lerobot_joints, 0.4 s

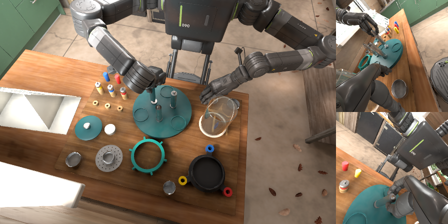R joints 111 26 -100 82 135 -105 -115, 432 -118 148, 1 0 -100, -99 12 -1, 17, tips 15 29 124, 24 61 125, 6 61 125, -10 42 56, -22 42 51. L joints 80 67 -76 134 84 -56 -1, 356 146 63, 0 0 -100, -39 92 0, 96, tips 15 12 123, 21 -106 124, 4 -106 125, -13 -107 122, -28 -104 102. Torso joints 209. Base. Camera 828 25 755, -44 -8 -89, -21 98 1
{"right_j1.pos": 111.1, "right_j2.pos": 26.3, "right_j3.pos": -100.2, "right_j4.pos": 81.7, "right_j5.pos": 135.4, "right_j6.pos": -104.9, "right_j7.pos": -115.2, "right_grip.pos": 17, "right_thumb_x.pos": 14.7, "right_thumb_y.pos": 29.1, "right_thumb_z.pos": 123.9, "right_index_x.pos": 24.1, "right_index_y.pos": 60.8, "right_index_z.pos": 125.1, "right_middle_x.pos": 6.3, "right_middle_y.pos": 60.6, "right_middle_z.pos": 125.3, "right_ring_x.pos": -9.9, "right_ring_y.pos": 42.4, "right_ring_z.pos": 56.0, "right_little_x.pos": -21.7, "right_little_y.pos": 41.6, "right_little_z.pos": 50.8, "left_j1.pos": 80.0, "left_j2.pos": 66.7, "left_j3.pos": -75.9, "left_j4.pos": 134.1, "left_j5.pos": 84.3, "left_j6.pos": -56.4, "left_j7.pos": -0.6, "left_grip.pos": 100, "left_thumb_x.pos": 15.1, "left_thumb_y.pos": 12.0, "left_thumb_z.pos": 123.1, "left_index_x.pos": 21.1, "left_index_y.pos": -105.7, "left_index_z.pos": 124.2, "left_middle_x.pos": 4.0, "left_middle_y.pos": -106.2, "left_middle_z.pos": 125.3, "left_ring_x.pos": -12.5, "left_ring_y.pos": -106.9, "left_ring_z.pos": 121.5, "left_little_x.pos": -28.1, "left_little_y.pos": -104.4, "left_little_z.pos": 102.2, "t1.pos": 208.7, "forward.pos": 0.0, "left.pos": 0.0, "turn_left.pos": 0.0}

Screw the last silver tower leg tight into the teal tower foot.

{"right_j1.pos": 110.7, "right_j2.pos": 25.8, "right_j3.pos": -101.2, "right_j4.pos": 80.8, "right_j5.pos": 136.4, "right_j6.pos": -104.8, "right_j7.pos": -116.1, "right_grip.pos": 2, "right_thumb_x.pos": 15.6, "right_thumb_y.pos": 41.7, "right_thumb_z.pos": 120.2, "right_index_x.pos": 22.6, "right_index_y.pos": 54.8, "right_index_z.pos": 123.0, "right_middle_x.pos": 6.0, "right_middle_y.pos": 54.3, "right_middle_z.pos": 122.7, "right_ring_x.pos": -10.1, "right_ring_y.pos": 42.3, "right_ring_z.pos": 56.1, "right_little_x.pos": -20.9, "right_little_y.pos": 40.8, "right_little_z.pos": 51.4, "left_j1.pos": 80.1, "left_j2.pos": 66.7, "left_j3.pos": -75.9, "left_j4.pos": 134.2, "left_j5.pos": 84.3, "left_j6.pos": -56.5, "left_j7.pos": -0.6, "left_grip.pos": 100, "left_thumb_x.pos": 15.1, "left_thumb_y.pos": 12.0, "left_thumb_z.pos": 123.1, "left_index_x.pos": 21.1, "left_index_y.pos": -105.7, "left_index_z.pos": 124.2, "left_middle_x.pos": 4.0, "left_middle_y.pos": -106.2, "left_middle_z.pos": 125.3, "left_ring_x.pos": -12.5, "left_ring_y.pos": -106.9, "left_ring_z.pos": 121.5, "left_little_x.pos": -28.1, "left_little_y.pos": -104.4, "left_little_z.pos": 102.2, "t1.pos": 208.2, "forward.pos": 0.1, "left.pos": 0.1, "turn_left.pos": 0.0}
